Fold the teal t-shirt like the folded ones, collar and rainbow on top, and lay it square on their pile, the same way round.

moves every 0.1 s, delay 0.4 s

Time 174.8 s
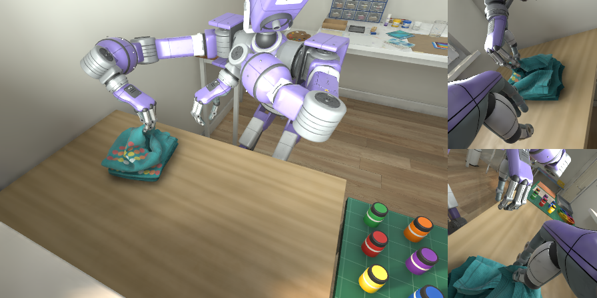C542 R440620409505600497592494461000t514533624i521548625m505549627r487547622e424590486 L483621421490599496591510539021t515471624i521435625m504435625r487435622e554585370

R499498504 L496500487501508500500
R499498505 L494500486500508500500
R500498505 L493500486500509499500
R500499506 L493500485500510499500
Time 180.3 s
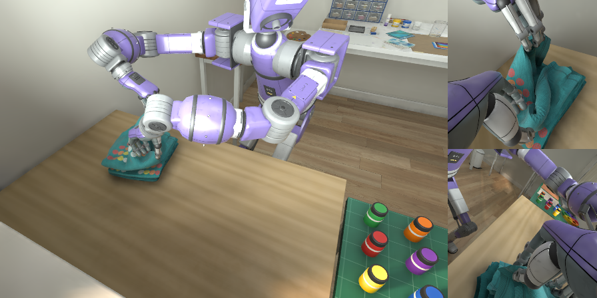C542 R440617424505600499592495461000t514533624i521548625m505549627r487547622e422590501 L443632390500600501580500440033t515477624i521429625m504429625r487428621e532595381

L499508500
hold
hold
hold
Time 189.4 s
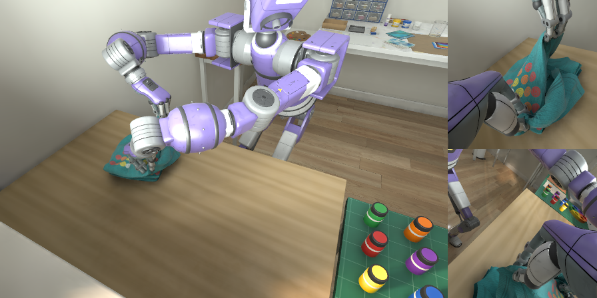C542 R447621422497600502592503461000t514533624i521548625m505549627r487548622e422589498 L443636381508599510577500436000t512463625i521449626m502450625r487453621e520592391

R497499504 L498500506502495499500m503511495e508501491
R498499505 L498501507502494499500
R498499505500500499500 L498501508501494499500m503512494
R498499506 L498501508501495500500
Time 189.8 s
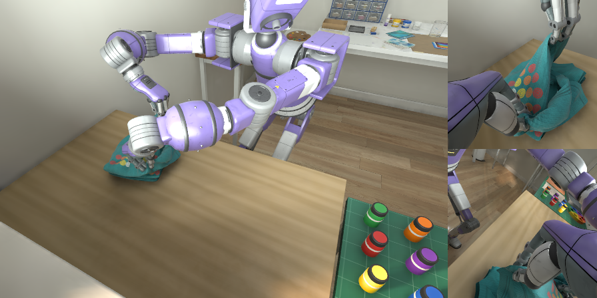C542 R446620423498600501592502461000t514533624i521548625m505549627r487548622e422589500 L442635382511599514580500441000t512463625i521449626m502450625r487453621e519591392

R498499506 L498501508501496500500
R498499505 L499501507500496500500
R498500505 L499501507500497501500
R498500505500500499500 L500502505498498501500
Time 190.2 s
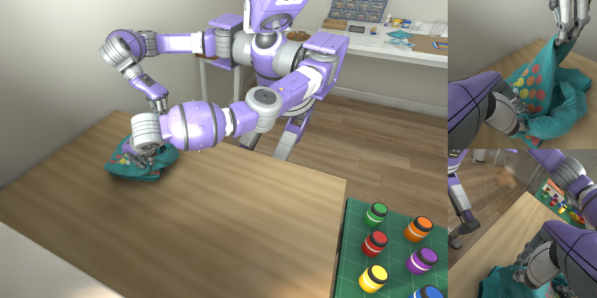C542 R445619426499600500592501461000t514533624i521548625m505549627r487548622e422590502 L441635386510598517586500448000t512463625i522449626m506449626r487453621e524592387

R498500504 L500503505497498502500
R498500504 L500503505496498502500
R498501503 L500504505495499503500
R498501503499500499500 L500503503495500503500
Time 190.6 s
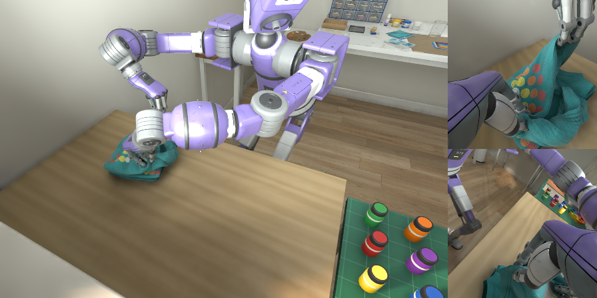C542 R444619428500600500592500461000t514533624i521548625m505549627r487548622e422590504 L441636389509598516588500452000t512463625i522449626m507449626r487453621e527593384

R498501503 L500504503496500503500
R499501502 L500503503496499502500
R499501501 L500503502496500502500
R499501501
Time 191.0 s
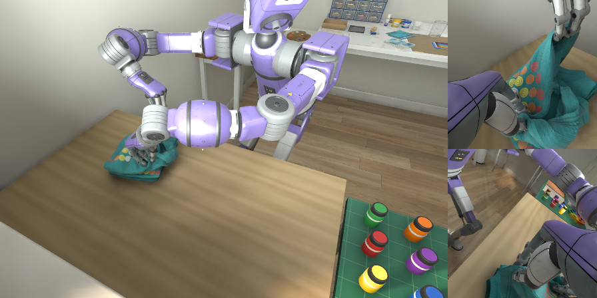C542 R443619430501600500592499461000t514533624i521548625m505549627r487548622e422590506 L440637391505599509589500454000t512463625i522449626m507449626r487453621e531594382

hold
hold
hold
hold
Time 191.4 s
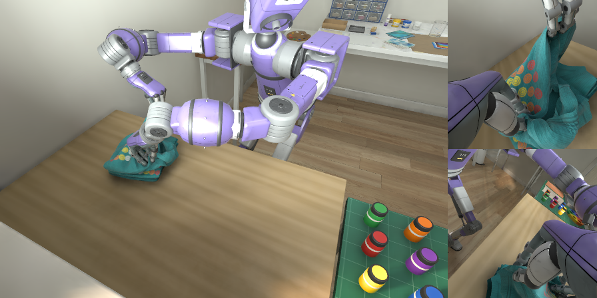C542 R443620430501600500592499461000t514533624i521548625m505549627r487548622e422590507 L440638391502600504589500454000t512463625i522449626m507449626r487453621e532594380

hold
L500501500
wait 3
L501500499t507467485i497519491m498511494r500498501
L501500499499499500500t505484493i499504497m498500497r500492501
L500499499t503505499i499488500m497486500r500483501
L500499499t503513500i499487499m498487499r500482500
L500498499t503516500i499484499m499485499r501486500
L501498499i499488499m500492499r500492499
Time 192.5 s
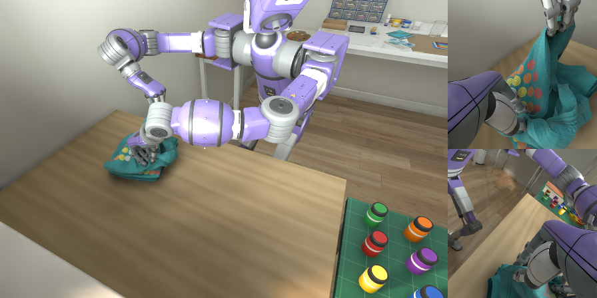C542 R443620430501600500592499461000t514533624i521548625m505549627r487548622e422590507 L440638391502600505589500454000t512463625i522449626m507449626r487453621e533594380

L501498500t500504500i500494500m500496500
L501498500499500500500i500499501
Lt500497500i500498500m500499500r500501500
L500499499t500493499i500501500m500501500r500503500
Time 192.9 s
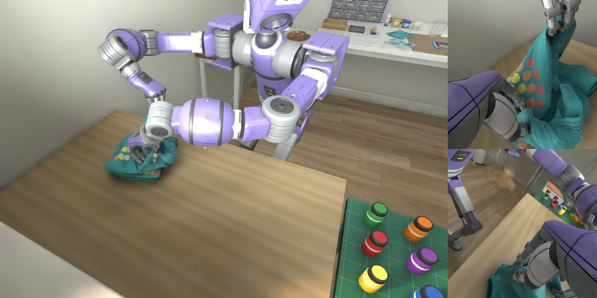C542 R443620430501600500592499461000t514533624i521548625m505549627r487548622e422590507 L440638391502600504589500455021t515472624i521436625m504435625r487434622e533594380

Lt501489498i500504499m500502499
Lt501489498i500505499m500503499
Lr500501500
Lt500499500i500501500m500501500r500502500
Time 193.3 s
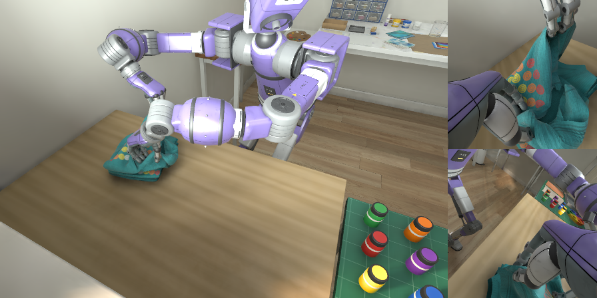C542 R443620430501600500592499461000t514533624i521548625m505549627r487548622e422590507 L441637391502600503589499455030t515475624i521429625m504430625r487432621e533593380

Lt499503501i500499501
Lt499511502i500497501m500498501r500496500
R499499499 L500497500500499501500t499510502
R498498498500500499500 L501494500
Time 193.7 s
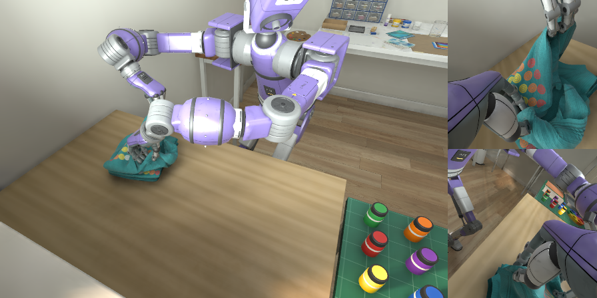C542 R443620430501600500592499461000t514533624i521548625m505549627r487548622e422590507 L441637390502600503589499455016t516464622i521434624m504433624r487434621e533593380

R497497497 L502490499499499500500
R496496496499500499500 L503488499499499500500
R496495495 L503488498499498501500
R496495495 L503487498499498501500
